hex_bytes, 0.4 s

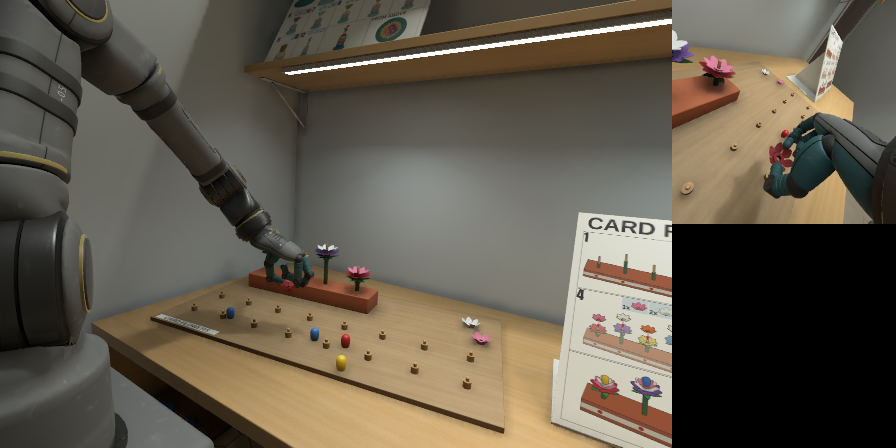R -74 219 607, 7 98 19, 94 0 -35, 14, tips 14 20 91, 14 56 92, 6 36 57. Base. Camera 314, 1 16 99, 100 -5 0

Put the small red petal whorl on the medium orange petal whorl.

C4968372D8868065B8D94800800800800800800800800800800800800
